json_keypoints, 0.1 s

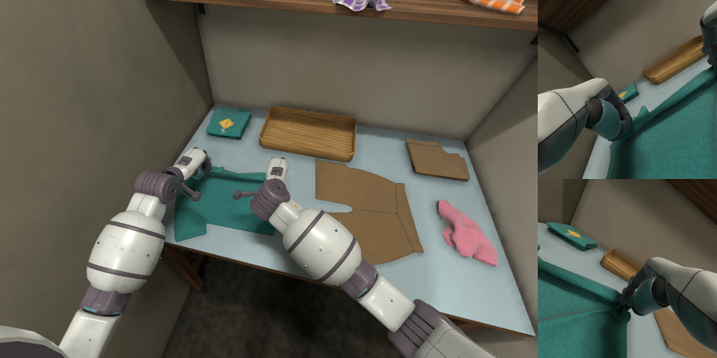R 673 18 850, 40 -7 -91, 90 -16 41, 0, tips 20 69 145, 32 60 152, 6 64 153. L 684 278 863, 43 -8 -90, -89 15 -43, 0, tips 16 -57 149, 26 -68 154, 6 -70 155. Base. Camera 124 6 1528, 63 5 -78, 8 -100 0
{"right": {"points": [625.1, 25.9, 959.5, 664.3, 19.4, 845.8, 682.3, 16.2, 854.0], "thumb": [20.3, 69.5, 145.5], "index": [32.0, 60.3, 152.2], "middle": [5.6, 64.5, 152.7]}, "left": {"points": [632.7, 287.1, 970.8, 675.1, 279.3, 858.3, 692.9, 276.3, 867.0], "thumb": [15.6, -57.2, 149.1], "index": [26.4, -68.2, 154.0], "middle": [5.9, -70.1, 154.8]}, "base": [0.0, 0.0, 0.000]}

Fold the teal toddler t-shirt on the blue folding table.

{"right": {"points": [616.9, 27.1, 953.1, 660.1, 19.9, 841.0, 677.8, 16.8, 849.8], "thumb": [25.3, 83.7, 137.0], "index": [28.5, 43.6, 143.8], "middle": [6.9, 55.6, 148.0]}, "left": {"points": [621.8, 289.3, 958.7, 666.2, 281.3, 847.1, 683.8, 278.2, 856.1], "thumb": [25.7, -82.6, 136.9], "index": [29.2, -44.6, 143.2], "middle": [6.9, -56.5, 148.0]}, "base": [-0.1, 0.0, 0.000]}
